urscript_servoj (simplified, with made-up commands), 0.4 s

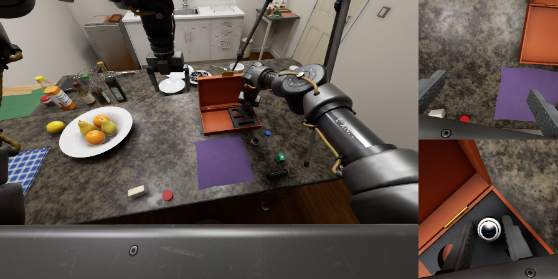R joints 89 3 -129 38 -53 9 -25, 763 -226 37, 35 -13 -93, -34 -94 0, 37. L joints 126 7 -130 78 -64 42 -22, 600 140 282, 0 0 -100, 0 -100 0, 110. Torso joints 925. Base. Head 0 54. Camera 123 0 601, 59 0 -81, 0 -100 0
right: servoj([1.5530, 0.0600, -2.2489, 0.6590, -0.9218, 0.1610, -0.4316])
right: rq_move(168)
left: servoj([2.1929, 0.1162, -2.2642, 1.3546, -1.1087, 0.7291, -0.3789])
left: rq_move(0)
set_torso([0.925])
set_base([0.000, 0.000, 0.0000])
set_head([-0.0015, 0.9442])

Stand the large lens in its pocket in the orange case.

right: servoj([1.6524, 0.1835, -2.1185, 0.9495, -1.0254, 0.0108, -0.3731])
left: servoj([2.1920, 0.1158, -2.2625, 1.3570, -1.1086, 0.7264, -0.3758])
set_torso([0.926])
set_base([0.000, 0.000, 0.0001])
